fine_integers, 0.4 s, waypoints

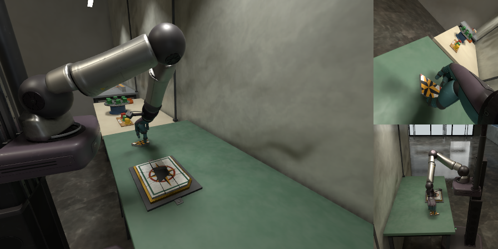R 314 297 39, -1 2 -100, -36 93 2, 35, tips 15 12 124, 15 81 125, 6 44 74, -10 40 66, -21 39 59. Base. Camera 259 -557 425, 32 88 -35, 94 -34 0
31351,29691,3937,5785,-30847,-279,3544,1470,1194,12422,1466,8123,12525,622,4354,7423,-982,4000,6607,-2102,3871,5944,0,0,0

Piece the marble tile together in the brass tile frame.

31348,29714,1993,5787,-30846,-278,2847,1470,1694,12422,1466,7623,12525,623,4401,7395,-985,3990,6567,-2076,3860,5939,0,14,0
